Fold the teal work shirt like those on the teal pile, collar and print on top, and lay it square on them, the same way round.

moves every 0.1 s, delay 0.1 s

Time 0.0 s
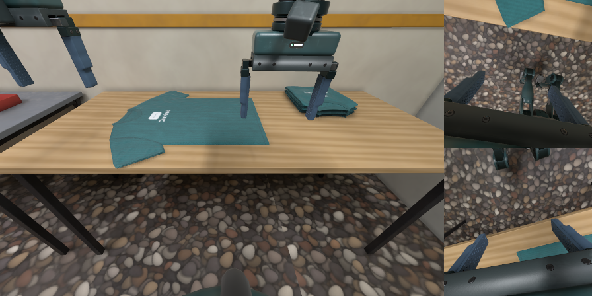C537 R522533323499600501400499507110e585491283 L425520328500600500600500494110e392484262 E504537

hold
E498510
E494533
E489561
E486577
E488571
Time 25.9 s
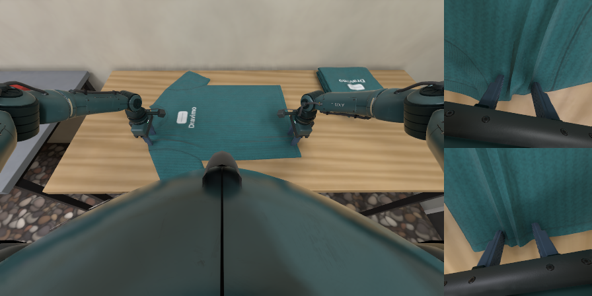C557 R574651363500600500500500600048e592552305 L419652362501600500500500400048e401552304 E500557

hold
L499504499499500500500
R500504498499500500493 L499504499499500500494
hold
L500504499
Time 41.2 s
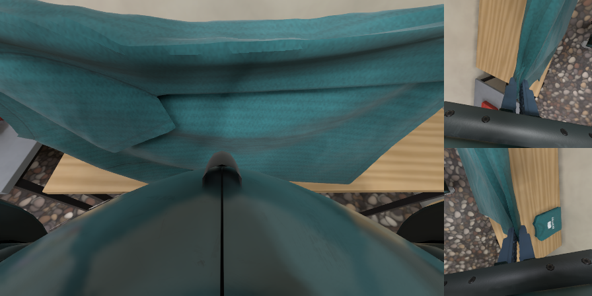C557 R573513300500588548500452588006e628511250 L419513299500588548501548412007e365513249 E500557

hold
hold
hold
hold
hold
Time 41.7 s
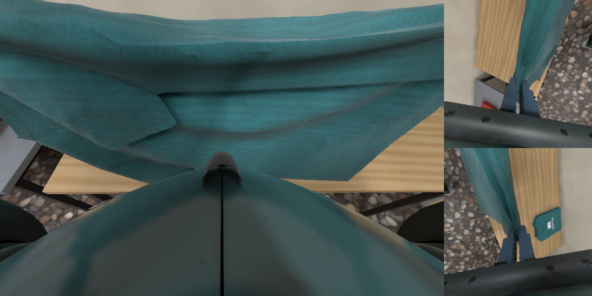C557 R573513300500588548500452588006e628511250 L419513299500588548501548412007e365513249 E500557

hold
hold
hold
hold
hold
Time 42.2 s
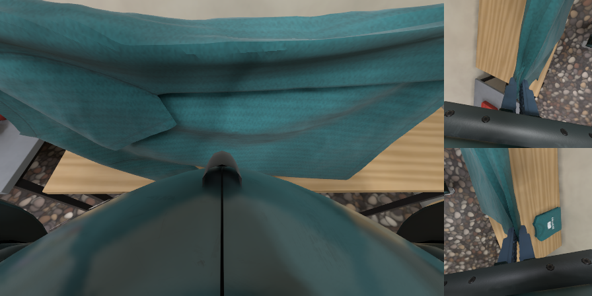C557 R573513300500588548500452588006e628511250 L419513299500588548501548412007e365513249 E500557

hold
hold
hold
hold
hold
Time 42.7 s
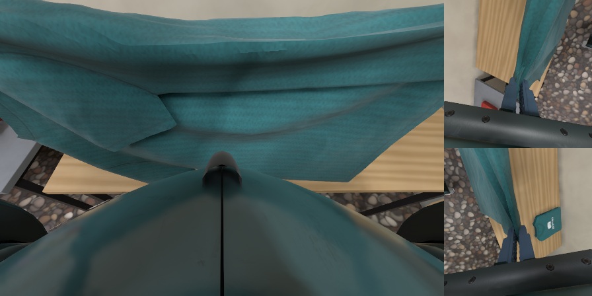C557 R573513300500588548500452588006e628511250 L419513299500588548501548412007e365513249 E500557

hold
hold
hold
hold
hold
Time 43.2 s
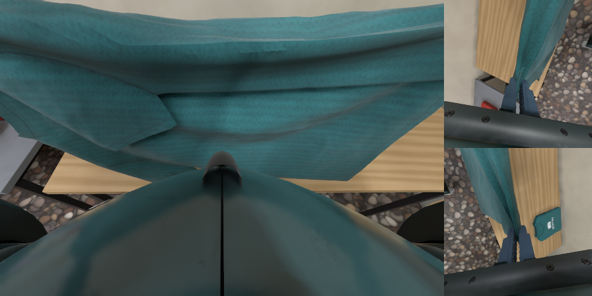C557 R573513300500588548500452588006e628511250 L419513299500588548501548412007e365513249 E500557

R500506497498501500500 L500505498499500500500
R501513494496501500500 L500512495496500500500
R501520492493500500500 L500520492493500501500
R502524491491500500500 L500524491491500501500
R502527491490500500500 L500526491490500500500
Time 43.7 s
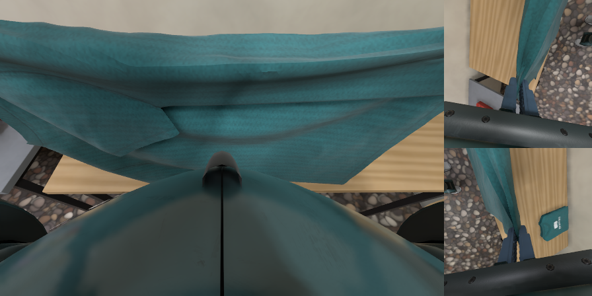C557 R574519297500591541500459591006e628513250 L419519297500591542500542409007e365514249 E500557

R501527492490500500500 L500527493490500500500
R501528494490500500500 L500528494491500500500
R501528496491500500500 L500529496491500500500
R500529497491500500500 L500529497491500500500
R500529497491500500500 L499528497491500500500
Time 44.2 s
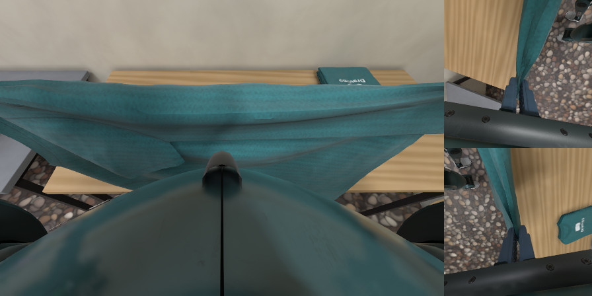C557 R574534294500597525500475597006e630519249 L419534294500597525500525403007e364520248 E500557

R501528497491500500500 L499528497491500500500
R501526497492500500500 L499527497492500500500
R500524498494500500500 L500524499494500500500
R500522501496500500500 L500522501495500500500
R500520506497500500500 L500520506
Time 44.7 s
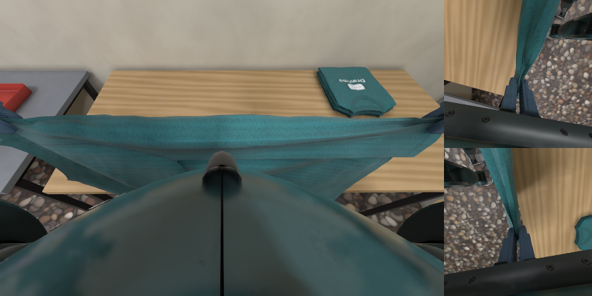C557 R574548293500599512500488599006e631524248 L418548293500599512501512401007e363525247 E500557

R500519512 L500519512
R500518518 L500517518
R500517522 L500516522
R501516526 L500515525
R501515528e498492511 L500515528
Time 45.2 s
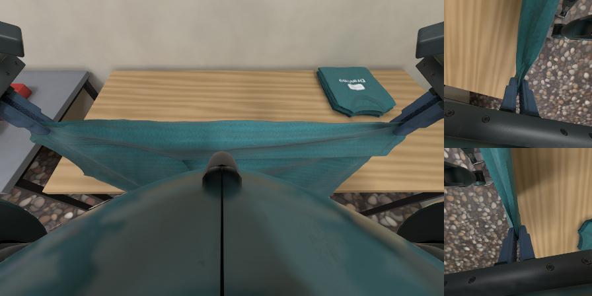C557 R574558301500600509500491600006e631525251 L418557301500600510500510400007e363525249 E500557

R500514528e496490514 L500514528
R500513528e496491514 L499514528e504491515
R500514526e496493514 L499514526e504491514
R500514525 L500513525
R500513523 L500513523
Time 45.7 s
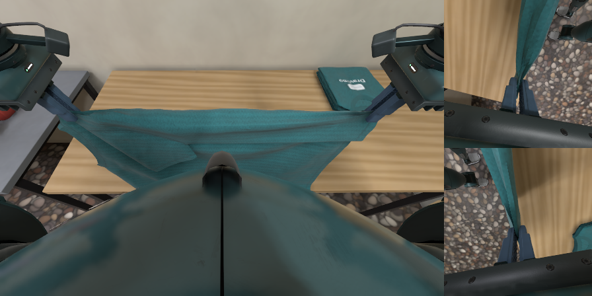C557 R574565315500600509500491600006e628520258 L418565315500600510500510400007e365522257 E500557

R500513523 L500512523
R501512523 L500512524
R501512524 L500512524
R500512524 L499512524
R500512524 L499512524
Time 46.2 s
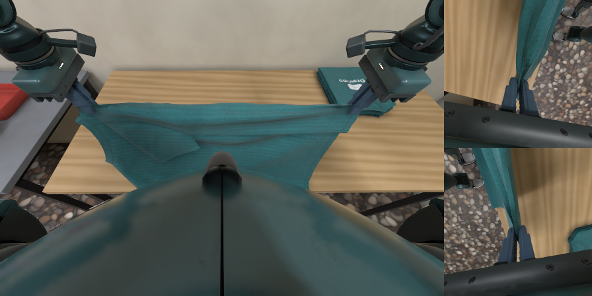C557 R574572328500600509500491600006e625518266 L418572328500599510500510401007e368519266 E500557

R500512524 L500512524e508495516
R500512524e491494516 L500511524
R500511524 L500510524
R501510525 L500511524
R501511525 L499511525
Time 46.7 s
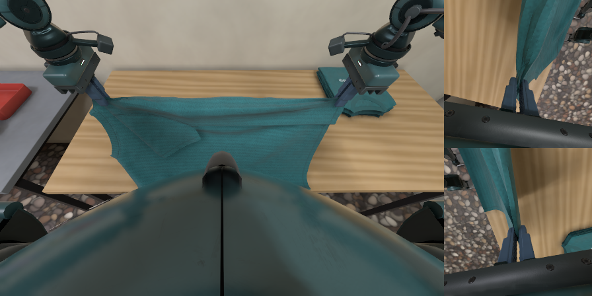C557 R574578341500600509500491600006e621516276 L418578341500600510500510400007e372517274 E500557

R500511525 L499510526
R500510525 L500509526
R500510526 L500509525
R501509526 L500509526
R500509526 L500509526e514500518
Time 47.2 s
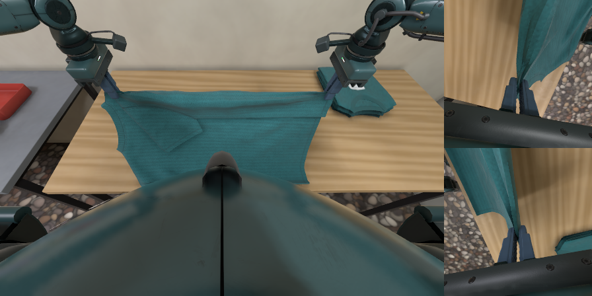C557 R574584354500600509500491600006e615517285 L418583354500600510500510400007e378518284 E500557

R500509526 L500509526e515500518
R500508525 L499508526
R500507523 L499507523
R500505520 L499505520
R501504515 L500503516
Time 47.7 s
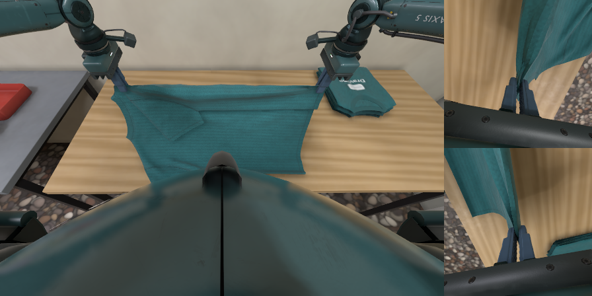C557 R574588367500600509500491600006e607519294 L418588367500600510500510400007e386520293 E500557

R501502511 L500502511
R500501506 L500501506
hold
hold
hold
hold
